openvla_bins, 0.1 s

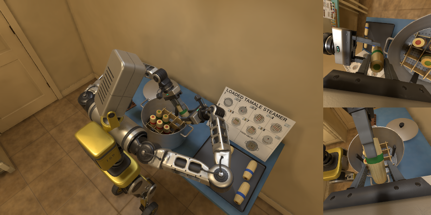R 136 43 1029, -52 9 85, 66 -58 47, 58. L 105 4 1023, 54 80 24, -52 9 85, 36. Base. Camera 1109, -2 -64 -77

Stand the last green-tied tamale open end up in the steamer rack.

139 129 118 128 128 128 134 128 128 128 128 128 128 75 128 128 128
